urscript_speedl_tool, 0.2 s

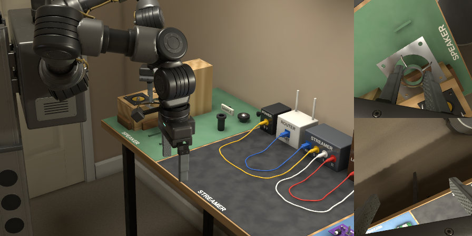R -4 710 1202, 0 100 0, -32 0 95, 110. L -67 841 1860, 0 100 0, -99 0 17, 32. Camera 1782, 0 44 90, 100 0 0

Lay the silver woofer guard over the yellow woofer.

speedl(in_tool([0.000, 0.000, 0.000, 0.00, 0.00, 0.00]), a=5) # right
rq_move(0) # right
speedl(in_tool([-0.152, 0.117, -0.113, 0.00, -0.02, -0.09]), a=5) # left
rq_move(189) # left
